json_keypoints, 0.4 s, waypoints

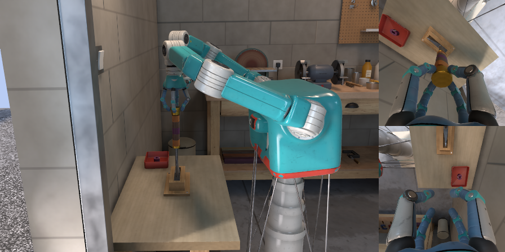R 434 -206 361, -1 0 -100, 68 -73 0, 44, tips 0 -28 123, 29 0 123, 0 29 123, -28 0 123. L 459 24 328, 0 0 -100, -99 15 0, 34, tips 0 24 122, 23 0 123, 0 -23 123, -23 0 123. Base. Camera 462 1248 604, -4 -96 -27, -100 5 -2
{"right": {"points": [434.9, -205.6, 480.9, 412.3, -182.8, 361.0, 455.7, -229.3, 360.9], "thumb": [0.0, -28.2, 122.6], "index": [29.1, 0.0, 122.6], "middle": [0.0, 28.8, 122.7], "ring": [-28.2, 0.0, 122.8]}, "left": {"points": [459.2, 23.3, 447.6, 432.7, 27.9, 327.6, 485.8, 19.9, 327.6], "thumb": [0.0, 23.9, 122.5], "index": [23.5, 0.0, 123.0], "middle": [0.0, -23.1, 122.8], "ring": [-23.4, 0.0, 123.1]}, "base": [0.0, 0.0, 0.000]}

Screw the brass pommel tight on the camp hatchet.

{"right": {"points": [434.7, -205.7, 480.9, 412.0, -182.7, 361.0, 455.8, -229.5, 360.8], "thumb": [0.0, -28.3, 122.6], "index": [29.2, 0.0, 122.6], "middle": [0.0, 28.9, 122.6], "ring": [-28.3, 0.0, 122.7]}, "left": {"points": [460.0, 23.8, 447.1, 429.9, 31.4, 327.3, 488.8, 16.6, 326.9], "thumb": [0.0, 28.2, 122.6], "index": [27.2, 0.0, 123.3], "middle": [0.0, -27.1, 123.1], "ring": [-27.4, 0.0, 123.2]}}
